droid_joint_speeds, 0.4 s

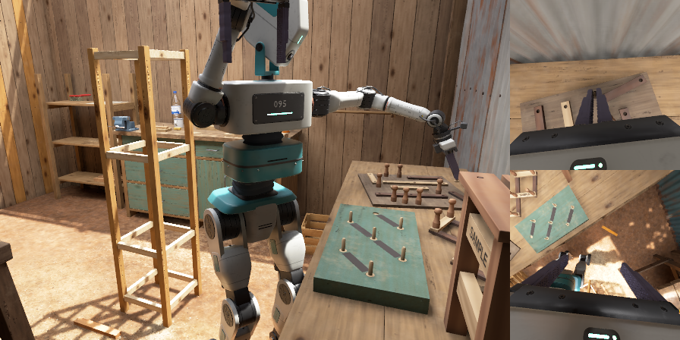R joints 164 -18 147 63 25 111 160, 405 -241 543, 0 0 -100, 0 -100 0, 128. L joints 84 103 -100 77 -95 52 23, 323 777 88, 30 30 -90, 72 -70 0, 8. Torso joints 370. Base. Camera 1126 -659 515, -83 48 -27, 50 87 -1

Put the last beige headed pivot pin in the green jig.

[0.00, 0.00, 0.00, 0.00, 0.00, 0.00, 0.00, 0.00, 0.13, 0.37, 0.22, 0.80, 0.07, 0.27, -0.59, 1.00, 0.001, 0.000, 0.000, 0.000]
